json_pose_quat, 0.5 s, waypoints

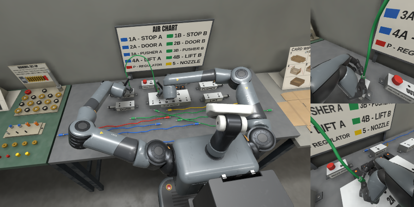R 574 129 52, 35 55 -76, 67 -71 -20, 0, tips 13 36 106, 25 56 110, 6 46 63, -14 43 56. L 644 318 61, 38 -55 -75, -74 -66 11, 1, tips 17 -33 108, 25 -56 109, 6 -46 63, -14 -43 56. Base. Camera -168 231 854, 63 -6 -77, -14 -99 -3
{"right": {"position": [0.574, 0.129, 0.052], "rotation": [0.212, -0.883, -0.315, -0.276], "gripper": 0.000, "thumb": [0.013, 0.036, 0.106], "index": [0.025, 0.056, 0.110], "middle": [0.006, 0.046, 0.063], "ring": [-0.014, 0.043, 0.056]}, "left": {"position": [0.644, 0.318, 0.061], "rotation": [0.192, 0.862, -0.362, 0.299], "gripper": 0.001, "thumb": [0.017, -0.033, 0.108], "index": [0.025, -0.056, 0.109], "middle": [0.006, -0.046, 0.063], "ring": [-0.014, -0.043, 0.056]}, "base": [0.000, 0.000, 0.000]}

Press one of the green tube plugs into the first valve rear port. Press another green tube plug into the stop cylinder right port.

{"right": {"thumb": [0.019, 0.046, 0.101], "index": [0.024, 0.046, 0.104], "middle": [0.006, 0.045, 0.062]}, "left": {"position": [0.644, 0.317, 0.065], "gripper": 0.000, "thumb": [0.020, -0.045, 0.103], "index": [0.024, -0.044, 0.102], "middle": [0.006, -0.046, 0.062], "ring": [-0.014, -0.043, 0.057]}}
